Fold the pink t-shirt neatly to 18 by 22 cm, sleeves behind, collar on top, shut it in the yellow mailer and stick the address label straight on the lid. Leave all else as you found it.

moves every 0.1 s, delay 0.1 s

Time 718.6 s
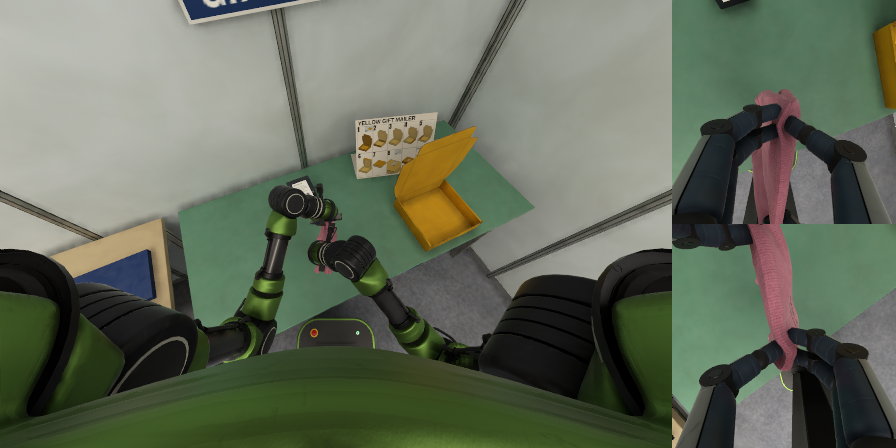C562 R492668308501595533599505484002t500492641i512511645m488511644e563655233 L492668340508596528600491500001t500508642i512489645m488490645e446656251 E500562

hold
B500499500
B501496501
B502491503
B502485506
B503478508
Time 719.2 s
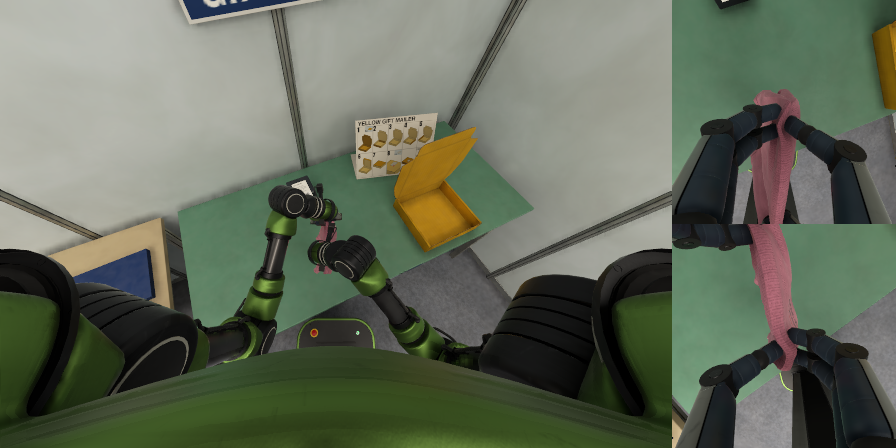C562 R492668309501595533599505484002t500492641i512511645m488511644e564655233 L492668340509596528600491500001t500508642i512489645m488490645e447656251 E500562

B504472509
B505467511
B506462513
B507457516
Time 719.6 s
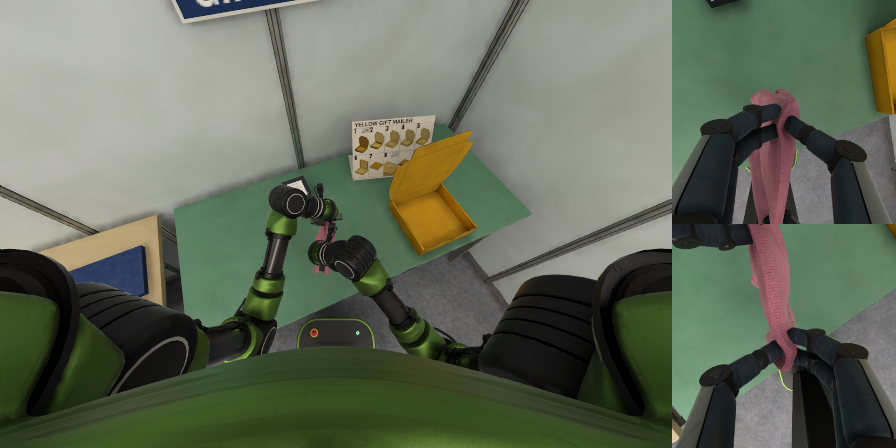C562 R492668309501595533599505484002t500492641i512511645m488511644e562655233 L492668340508596528600491500001t500508642i512489645m488490645e445656251 E500562

B508452517
B508447519
B509443520
B510439521
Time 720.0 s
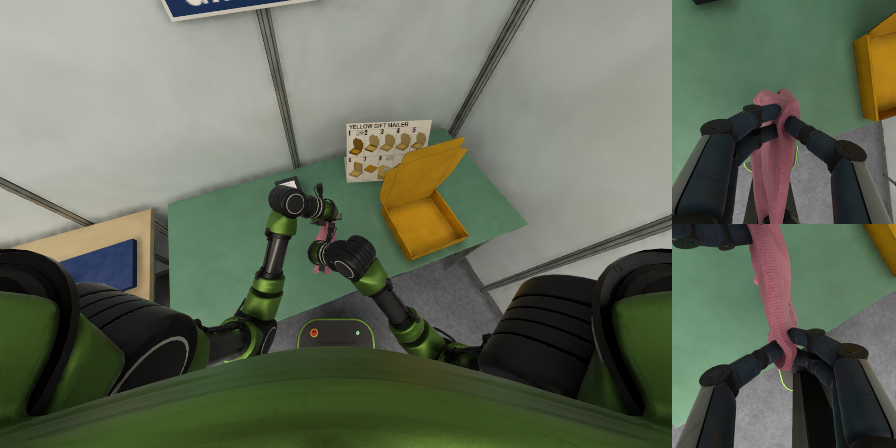C562 R492668308501595533599505484002t500492641i512511645m488511644e561655232 L492668340509596528600491500001t500508642i512489645m488490645e445656251 E500562

B510436522
B511433524
Rm500486494 B511431525
B512429525
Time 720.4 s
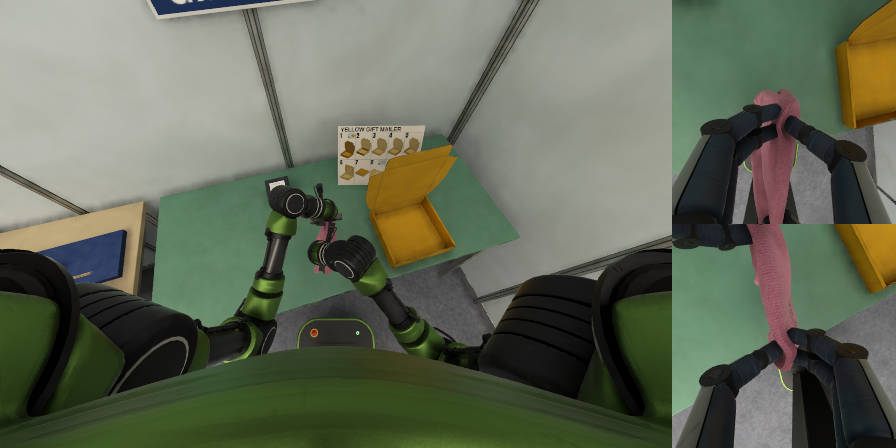C562 R492668309501595533599505484002t500492641i512511645m488511644e560655232 L492668340508596528600491500001t500508642i512489645m488490645e443656251 E500562

B512428525
B512427526
B512426526
B512426526
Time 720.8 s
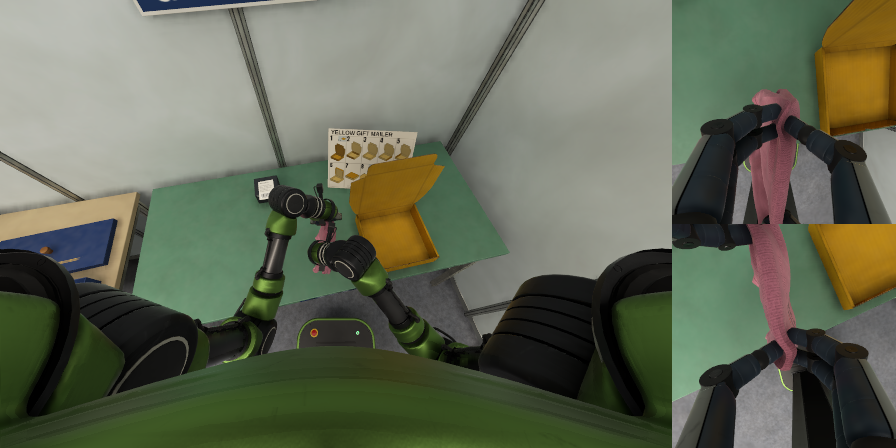C562 R492668308501595533599505484002t500492641i512511645m488511644e560655232 L492668340508596528600491500001t500508642i512489645m488490645e443656251 E500562

B512426526
B512428526
B512429525
Rm500486494 B512432524
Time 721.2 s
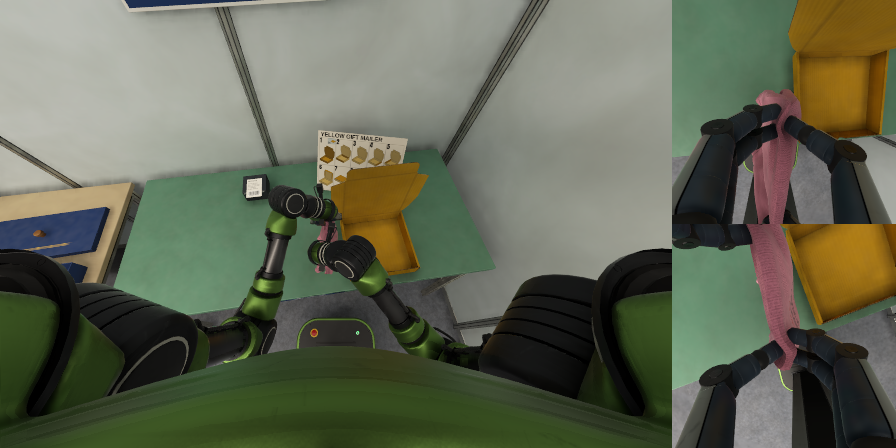C562 R492668309500595533599505484002t500492641i512511645m488511644e559655232 L492668340508596528600492500001t500508642i512489645m488490645e442656251 E500562

B511434523
B510437522
B509440521
B509444520
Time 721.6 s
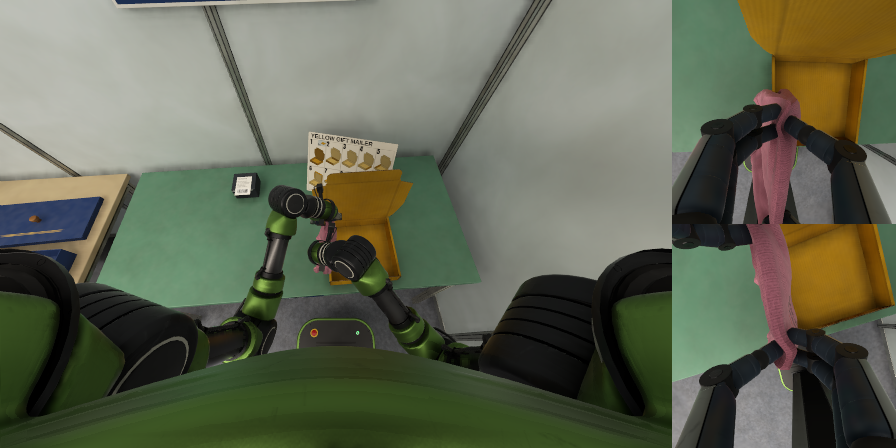C562 R492668308500595532599505484002t500492641i512511645m488511644e560655232 L492668340508596528600491500001t500508642i512489645m488490645e443656251 E500562

B508449518
B507453516
B506458515
B506463513
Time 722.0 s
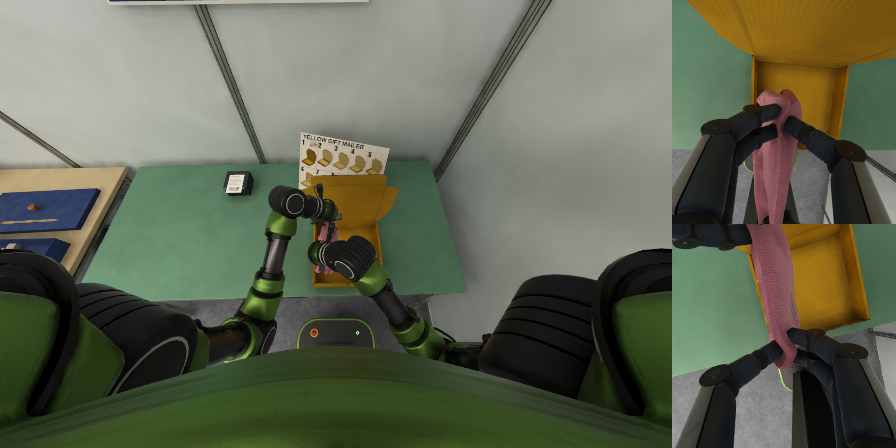C562 R492668308500595533599505484002t500492641i512511645m488511644e560655232 L491668340508596528600492500001t500508642i512489645m488490645e443656251 E500562

B505469511
B504474509
B503480507
B502486505
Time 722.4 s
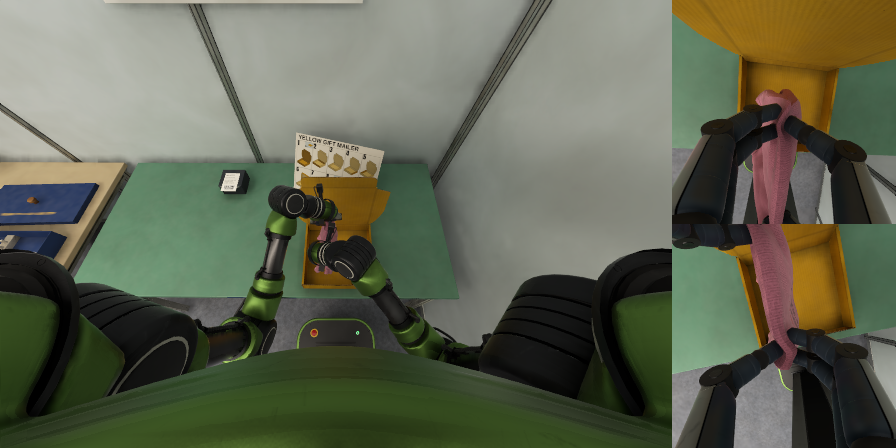C562 R491668308500595532599505484002t500492641i512511645m488511644e562655233 L491668340508596528600492500001t500508642i512489645m488490645e444656251 E500562

B501492503
hold
hold
hold
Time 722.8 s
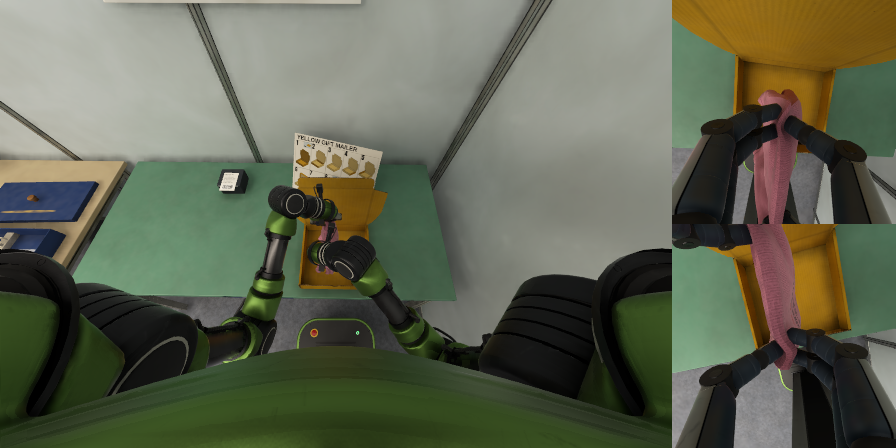C562 R491668308500595533599505484002t500492641i512511645m488511644e563655233 L491668340508596528600492500001t500508642i512489645m488490645e446656251 E500562

hold
hold
hold
R503499499 L503499499
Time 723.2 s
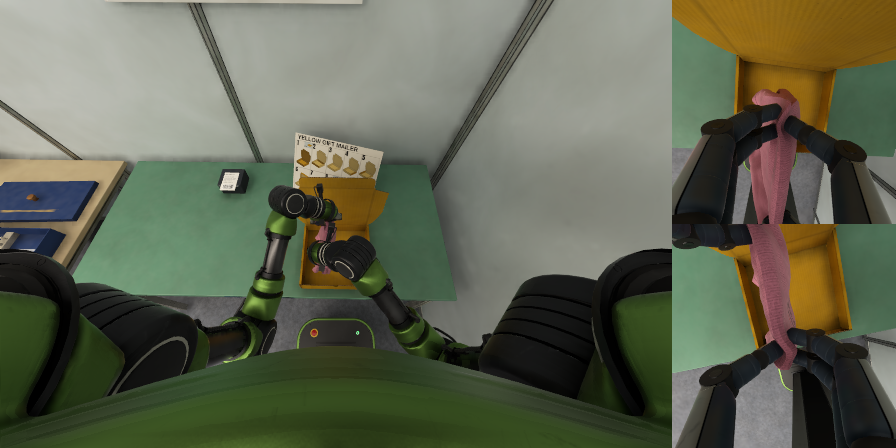C562 R492668308501595533599505484002t500492641i512511645m488511644e564655233 L492668340508596528600491499001t500508642i512489645m488490645e446656251 E500562

R505499499 L505499499
R509499500 L509499500
R514500501 L514500501
R520500502 L520500503
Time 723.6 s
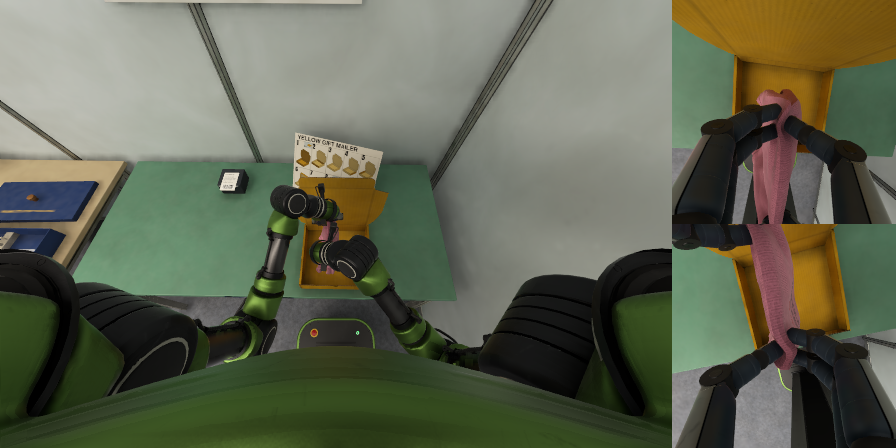C562 R494668309500595533599505484002t500492641i512511645m488511644e564655232 L493668340508596528600491499001t500508642i512489645m488490645e447656251 E500562

R527500503 L526500504
R533500504 L533500504
R537500505 L537500505500500499500
R539500505 L539500505
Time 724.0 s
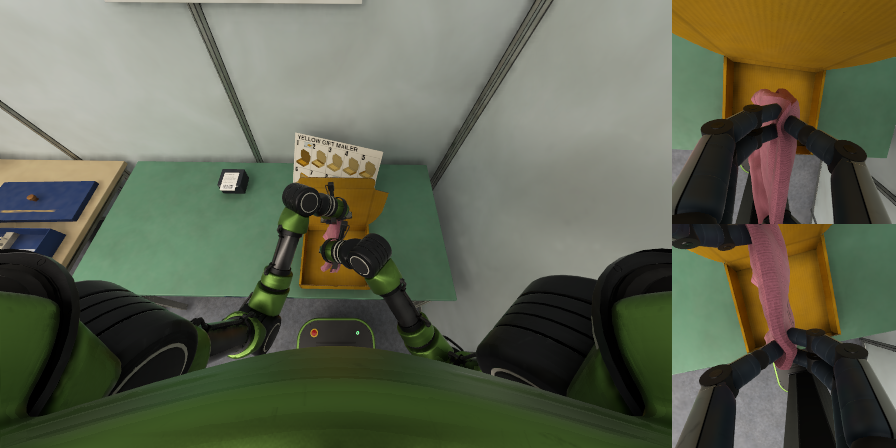C562 R502668310500595532599505484002t500492641i512511645m488511644e565654228 L501669341508596528600492500001t500508642i512489645m488490645e448655254 E500562

R540500505 L540500505
R540500505 L540500505500501499500
R540501504500501500500 L540501505
R539502504 L540501505
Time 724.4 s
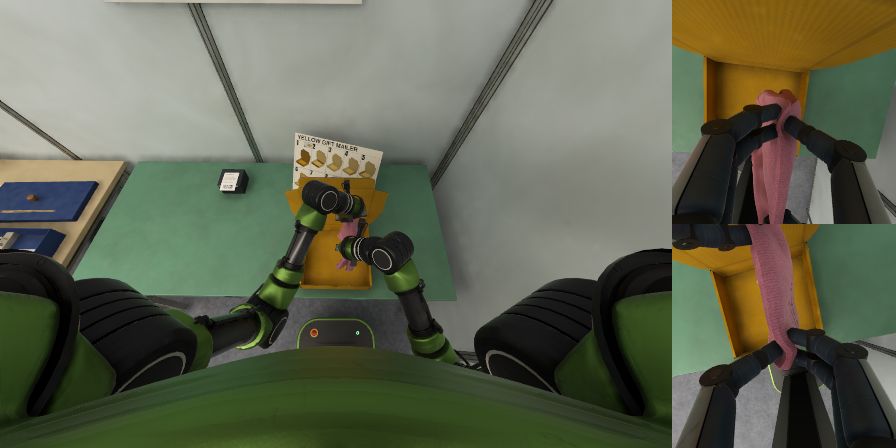C562 R514669312500595532599505485002t500492641i512511645m488511644e565653221 L514669343509596527600491499001t500508642i512489645m488490645e452654259 E500562

R539502504 L540501504
R539502504 L540501504501500499500
R540502504 L540501504
R541503504 L541503504
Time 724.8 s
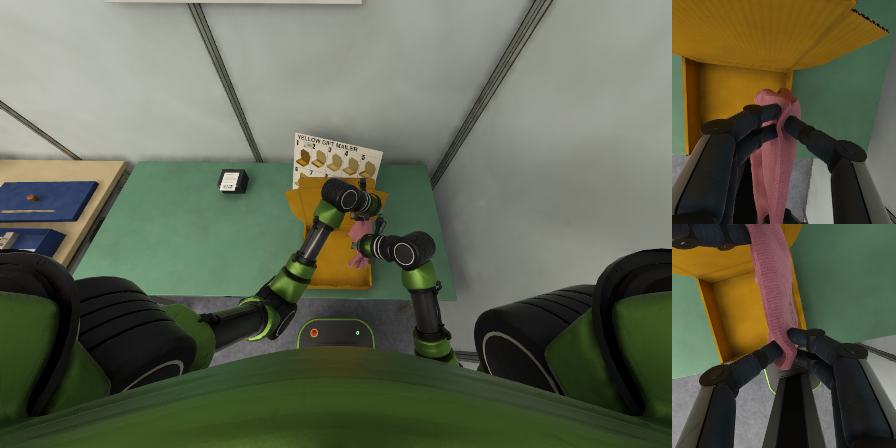C562 R526669314500595532599506484002t500492641i512511645m488511644e560652215 L526670345509596527600491499001t500508642i512489645m488490645e458653264 E500562

R543505504 L542505504
R544509503 L544509504500501499500
R544513503 L545513503
R539517502 L540516503m500516493
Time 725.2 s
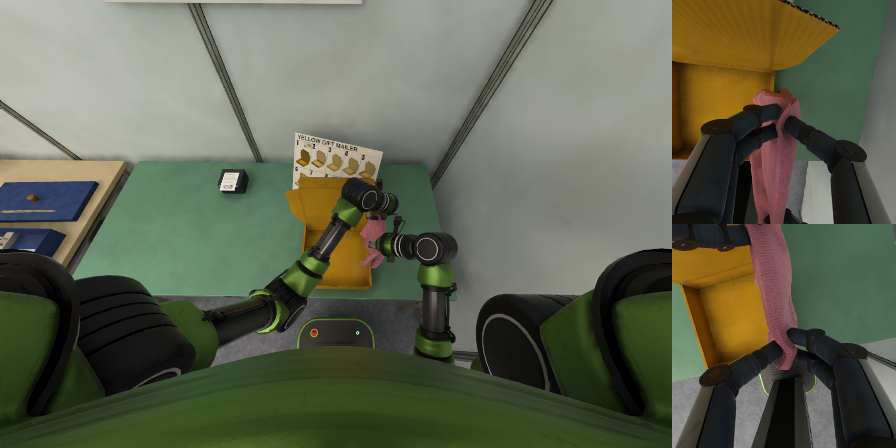C562 R539671315500595532599506484002t500492641i512511645m488511644e553652214 L539671346510596527600490499001t500507642i512489645m488490645e464650268 E500562

R531520502 L533519502
R519524501 L520524501
R509527500 L510527500
R502531499 L502531499
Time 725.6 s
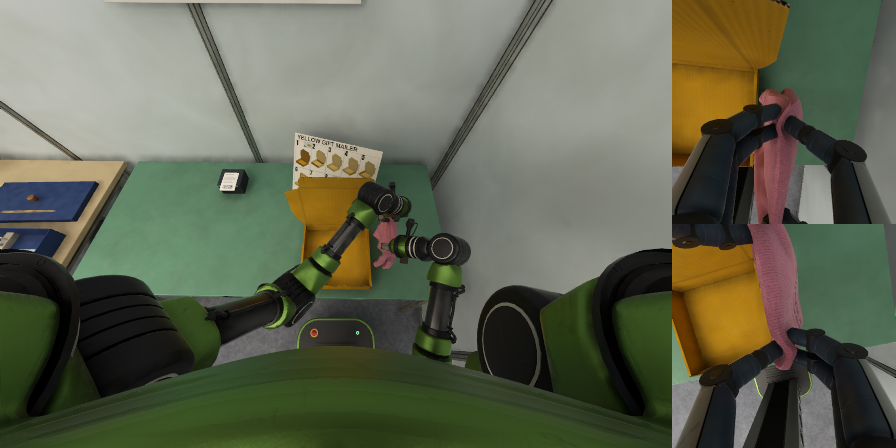C562 R549678316500595532599506484002t500492641i512511645m488511644e547652215 L549678347510596527599490498001t500507642i512489645m488490645e469648271 E500562

R498532498 L498532498
R497530498 L497530498
R497526498 L497526499
R498519499 L498519500
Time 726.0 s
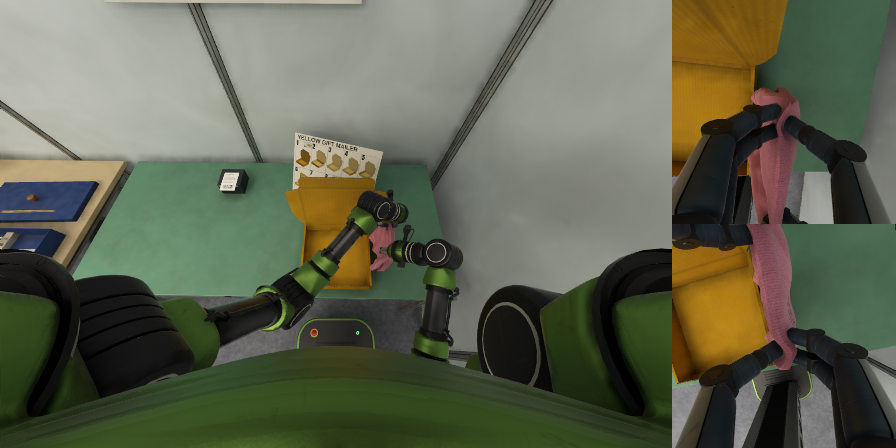C562 R549688316500595532599505484002t500492641i512511645m488511644e547651213 L550688347510596527599490498001t500507642i512489645m488490645e468649270 E500562

R498513499 L498514500
R498507499 Li500516493
L498504499
hold
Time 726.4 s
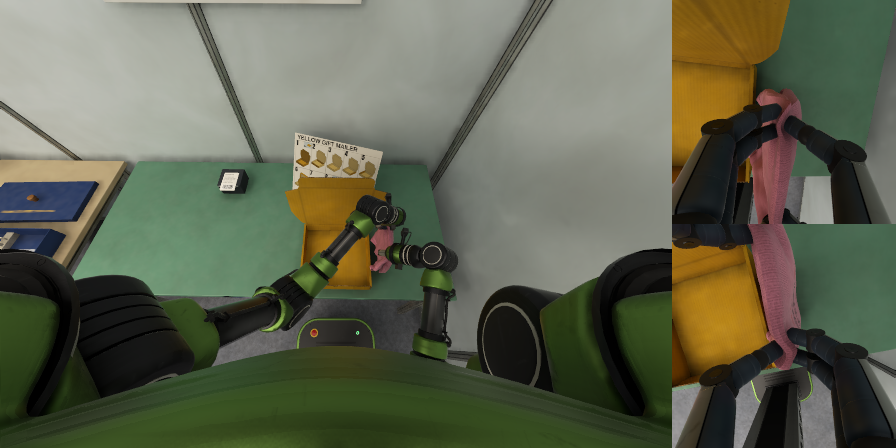C562 R549692316500595532598505484002t500492641i512511645m488511644e547651211 L549692347510596527599490498001t500508642i512490645m488490645e468649269 E500562

hold
hold
hold
hold
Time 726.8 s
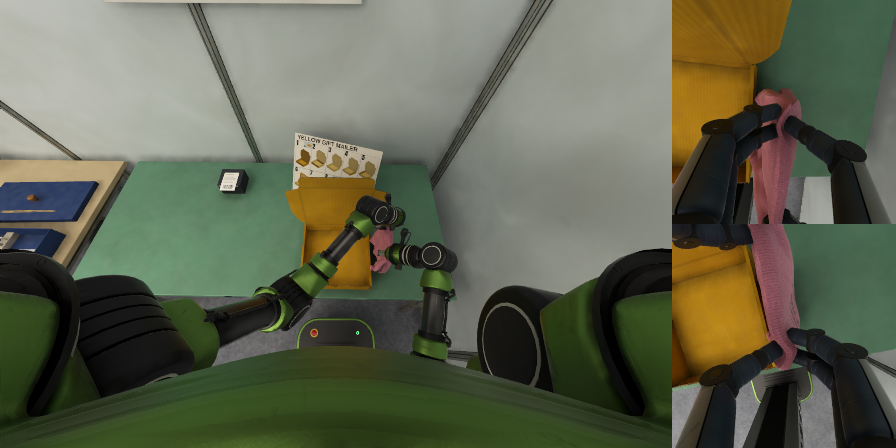C562 R549692316500595532599505484002t500492641i512511645m488511644e547651211 L549692347510596527599490498001t500508642i512490645m488490645e467649269 E500562

L499499499
hold
L498499499
hold
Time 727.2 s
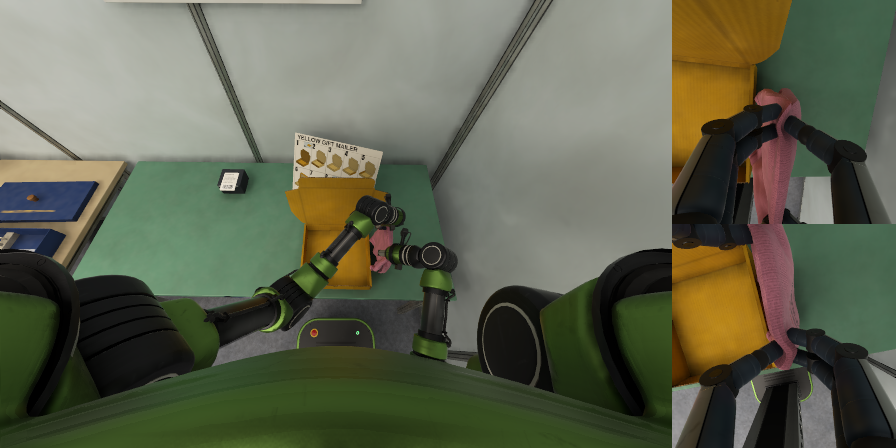C562 R549692316500595532599505484002t500492641i512511645m488511644e547651211 L549692347510596527599490498001t500508642i512490645m488490645e467649269 E500562

hold
R498499499 L499499499
hold
hold
hold
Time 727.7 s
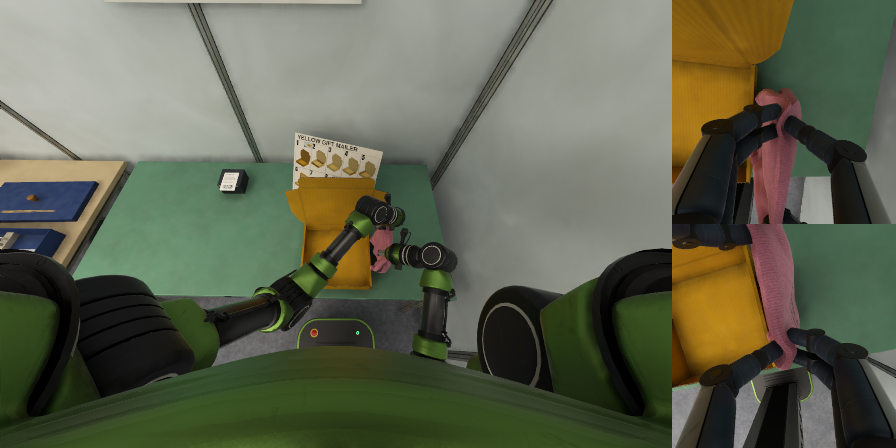C562 R548692316500595532599505484002t500492641i512511645m488511644e547651211 L549692347510596527599490498001t500508642i512490645m488490645e467649269 E500562

hold
R501499498 L501499499
R504499498 L503499499
R508499498 L508499499
R511500499 L511500499499500500500
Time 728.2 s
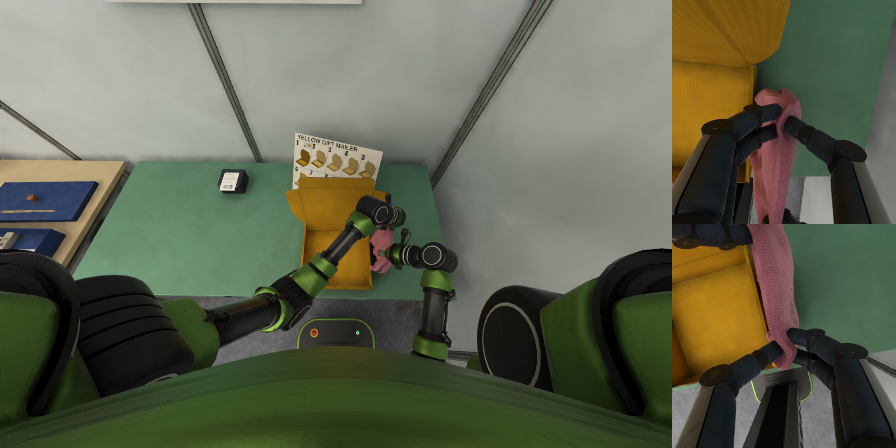C562 R549692316500595532599505484002t500492641i512511645m488511644e547651211 L549692347510596527599490498001t500508642i512490645m488490645e468649269 E500562

R512500499 L514500499
R511500499 L514501499498500500500
R507500499 L510501499
L505500499
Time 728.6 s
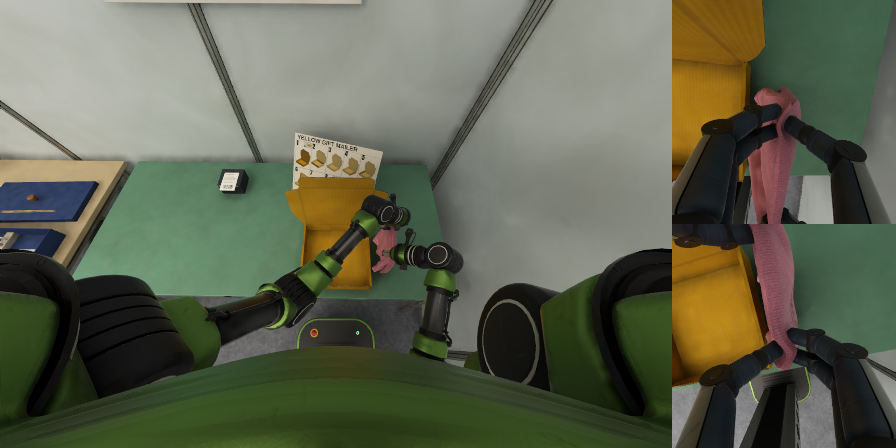C562 R553693316500595532598505484002t500492641i512511645m488511644e545651213 L554693347510596526599490498001t500508642i512490645m488490645e470648271 E500562

hold
hold
hold
hold
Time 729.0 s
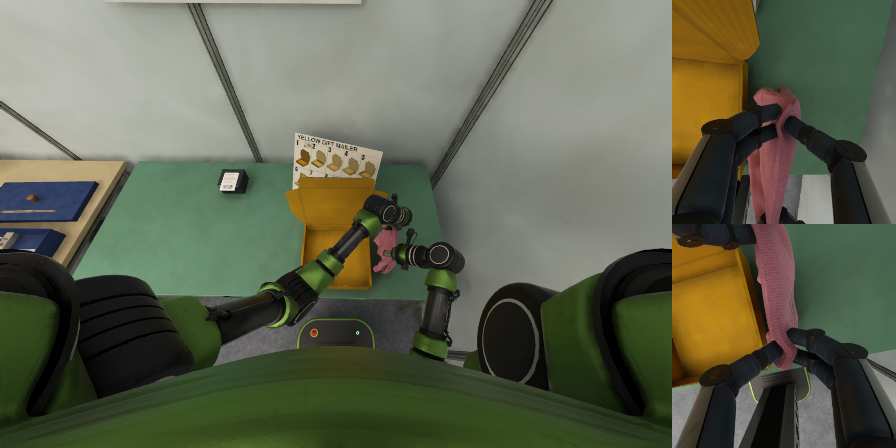C562 R553693316500595532599505484002t500492641i512511645m488511644e544651213 L555693347510596525599490498001t500508642i512490645m488490645e471647271 E500562

hold
hold
hold
hold
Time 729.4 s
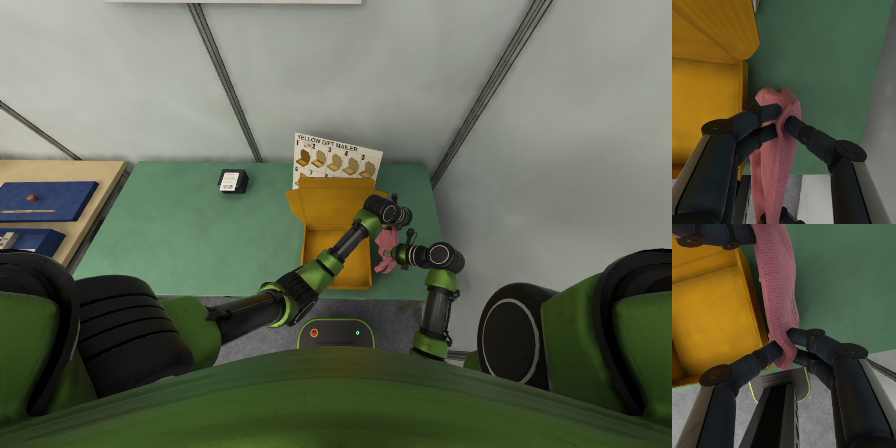C562 R553693316500595532599505484002t500492641i512511645m488511644e544651213 L555693347510596525599490498001t500508642i512490645m488490645e471647271 E500562

hold
hold
hold
hold
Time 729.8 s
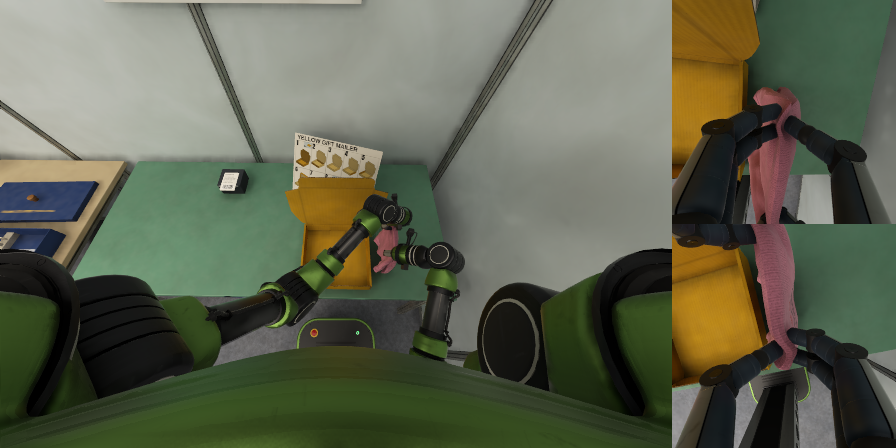C562 R553693316500595532599505484002t500492641i512511645m488511644e545651213 L555693347510596525599490498001t500508642i512490645m488490645e471647271 E500562

hold
hold
hold
R499501498499500500500 L499501499
R498503498 L498503499
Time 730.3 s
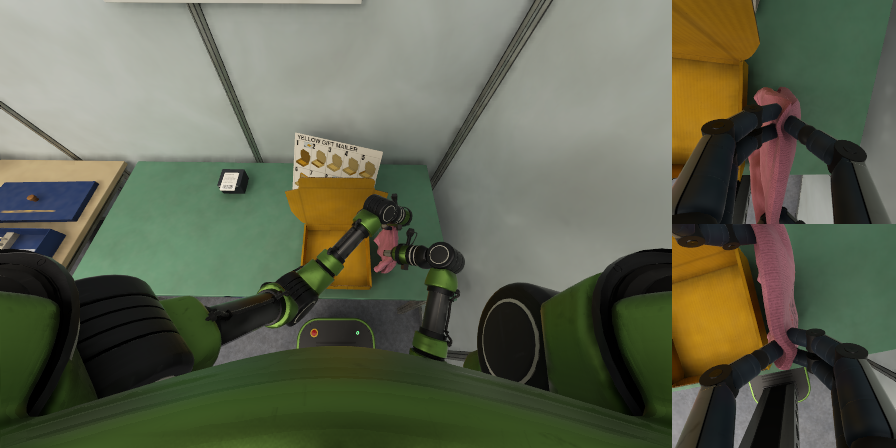C562 R553693316500595532599505484002t500492641i512511645m488511644e545651213 L555693347510596525599490498001t500508642i512490645m488490645e471647271 E500562

R497507499 L496507499
R495510499 L494510500
R493513499 L491513500499500499500
R490514498499500499500 L488514500
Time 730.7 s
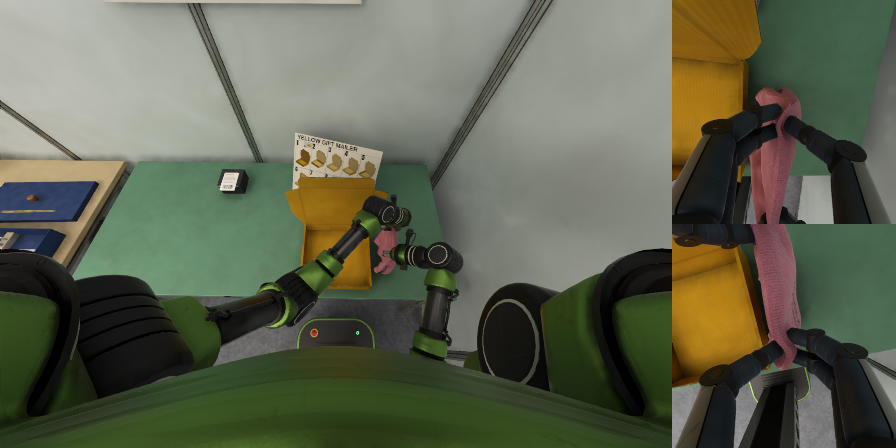C562 R553695316500595531598505483002t500492641i512511645m488511644e545651213 L554695347510596525599490498001t500508642i512490645m488490645e471647271 E500562

R487512498 L485512499
R484509498 L482509499
R480506498 L479505499500500501500
R477503499 L476503500
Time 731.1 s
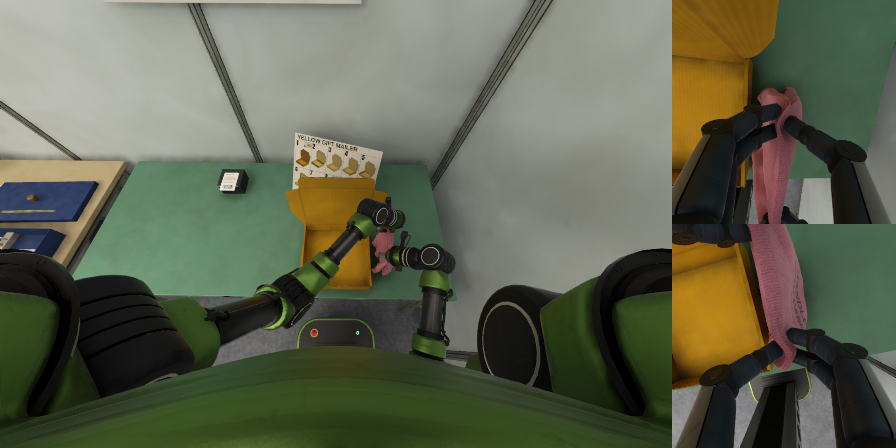C562 R550699316501595530599504483002t500492641i512511645m488511644e547651212 L550699347511596524599489498001t500508642i512490645m488490645e468649270 E500562

R474502499 L474502500
R471502499 L472502500
R470502499 L470502499
R469502499 L469503499500500501500
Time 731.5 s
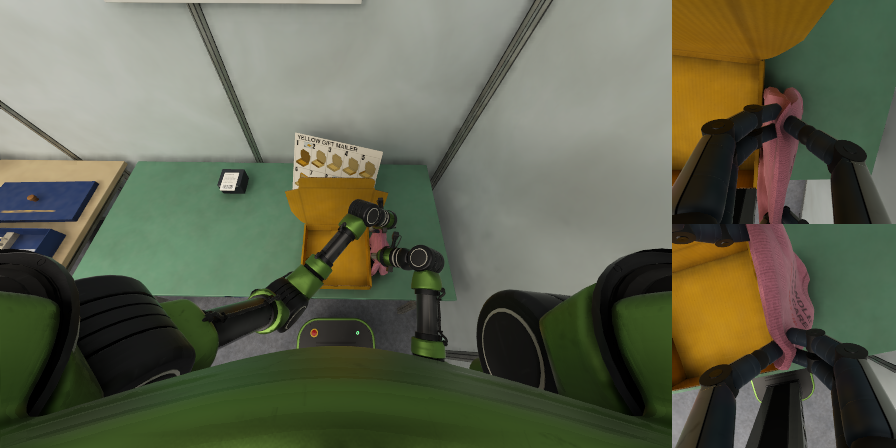C562 R542700316501595530599504483002t500492641i512511645m488511644e551650210 L543700347510596524599490498001t500508642i512490645m488490645e464650268 E500562

R469503499 L470503499
R470503499 L471504500
R471504499 L472505500500500501500
R472505499 L472506500
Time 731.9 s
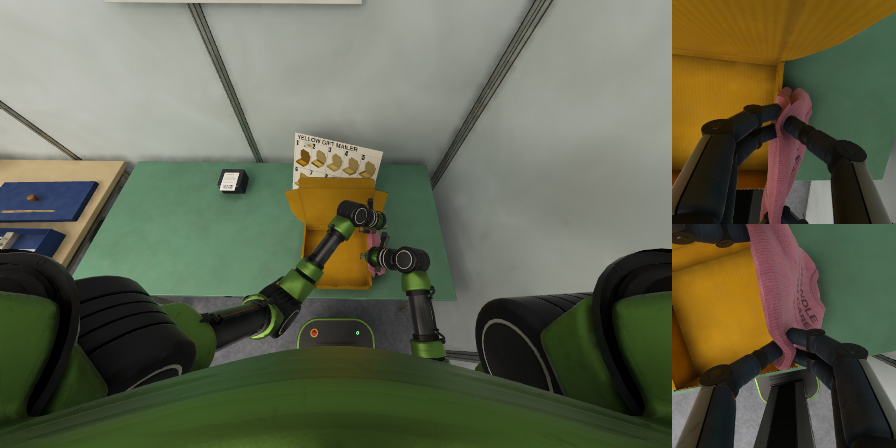C562 R533701316501595530599504483002t500492641i512511645m488511644e556650210 L534701347510597524600491498001t500508642i512490645m488490645e460652265 E500562

R471507499 L472507499500499502500
R471508499 L472508499
R471509499 L472510499
R472510499 L472510500500500501500
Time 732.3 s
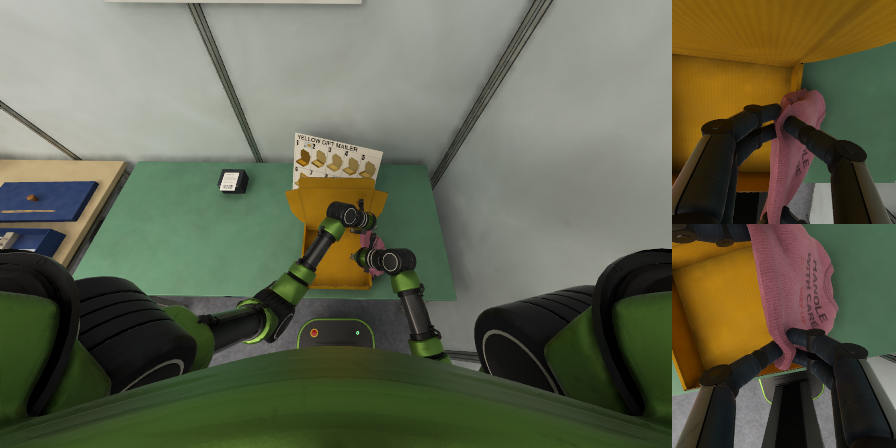C562 R525703316501595530598504483002t500492641i512511645m488511644e561651212 L525703348508597524600492498001t500508642i512490645m488490645e456653262 E500562

R472510499 L472511500
R472511499 L472511500500500502500
R472512499 L473512499
R473513499 L473513499
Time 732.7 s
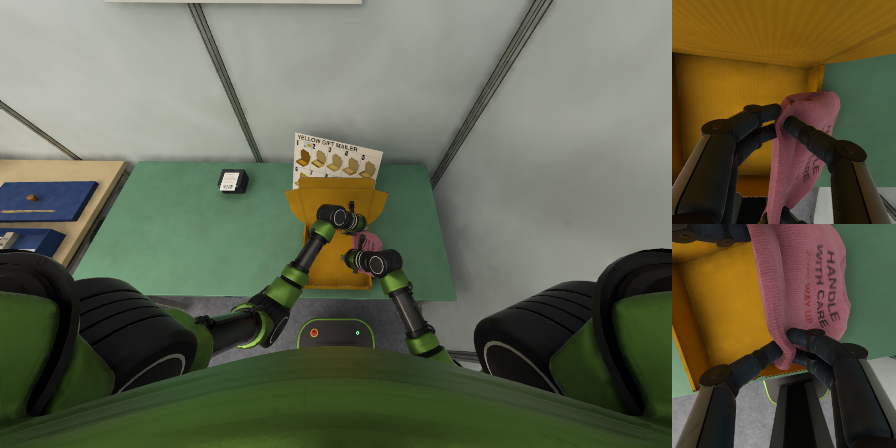C562 R516706316501595530598504483002t500492641i512511645m488511644e564652216 L517706348507597524600493498001t500508642i512490645m488490645e453654259 E500562

R473514499 L473514499500500502500
R474515499 L474515500
R474517499 L475517500
R474518499 L475519499500500501500
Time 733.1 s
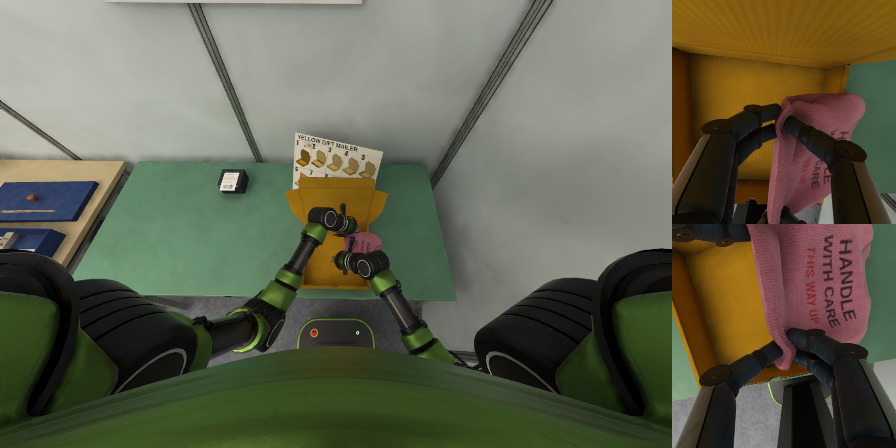C562 R508711317501595530598504483002t500492641i512511645m488511644e566653221 L509711348505597524600495498001t500508642i512490645m488490645e450655257 E500562

R475520499 L475520499501500502500
R475521498 L475521499
R475522499 L475522499501500502500
R475522499 L475523499
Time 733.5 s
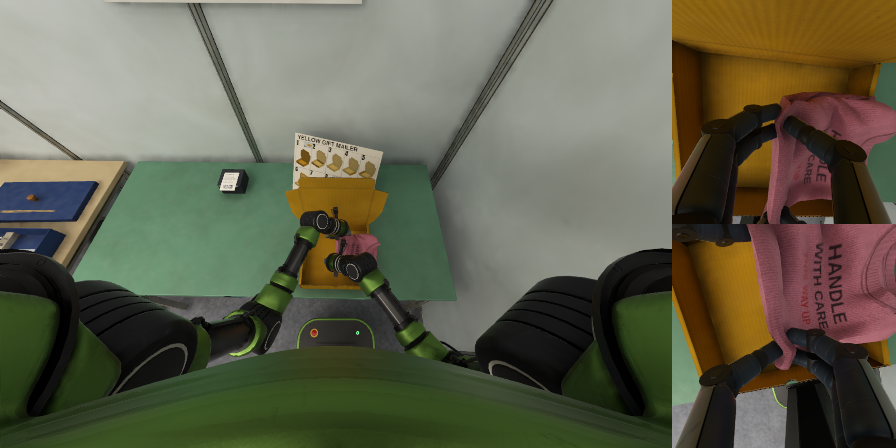C562 R500717317501595530598504483002t500492641i512511645m488511644e565654226 L501717348504597524600496498001t500508642i512490645m488490645e449655255 E500562

R475522499 L475523499500500502500
R475523499 L475523500
R475523499 L475524500
R475524499 L475524500
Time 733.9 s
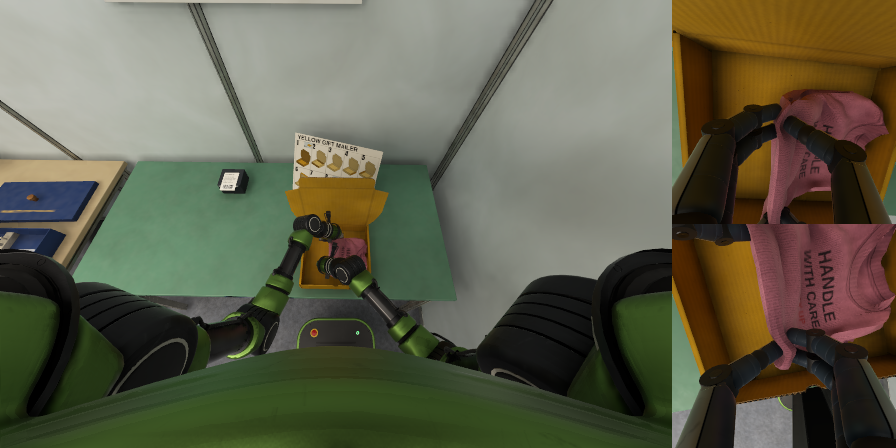C562 R493724317501595530598504483002t500492641i512511645m488511644e563655231 L493724348503597524600498498001t500508642i512490645m488490645e447655254 E500562

R475524499 L475524499500500501500
R475524499 L475524499
R477522499 L477522500
R480519498 L480520500500500501500
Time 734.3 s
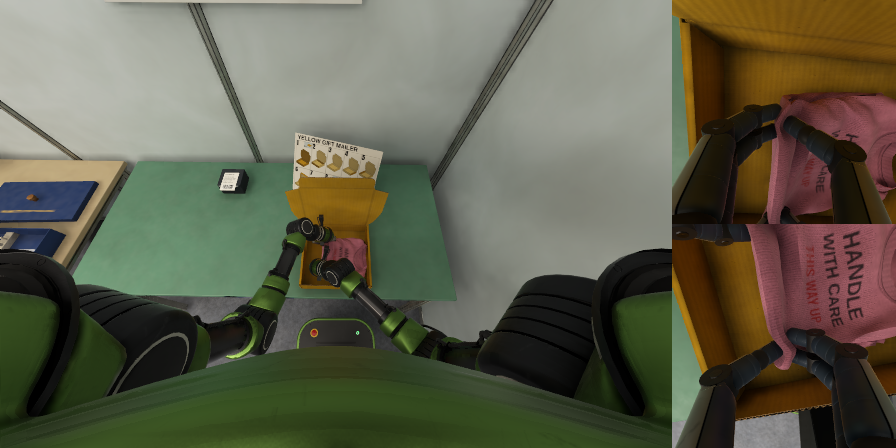C562 R485732317501595530598504483002t500492641i512511645m488511644e559656237 L486732348502597524600499498001t500508642i512490645m488490645e447655254 E500562

R485515498 L485515500
R489510499 L490511499
hold
hold
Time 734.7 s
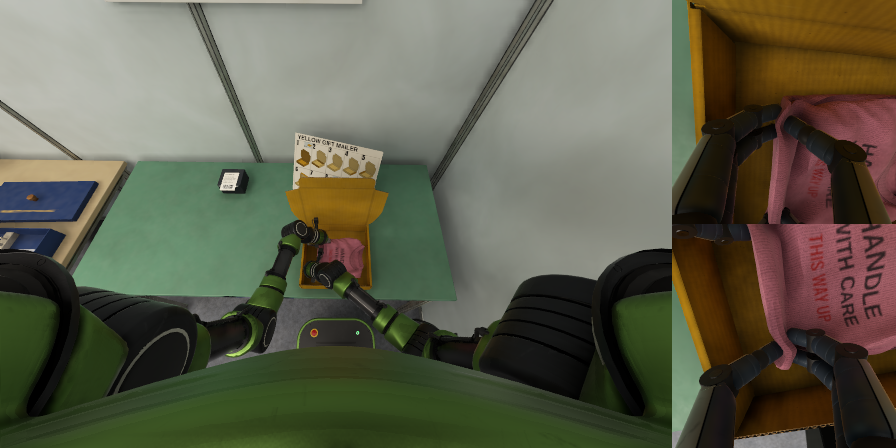C562 R480737317501595530599504483002t500492641i512511645m488511644e556656241 L480737348501597524600499498001t500507642i512490645m488490645e446655255 E500562

R499500499
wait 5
R501500499
hold
hold
hold
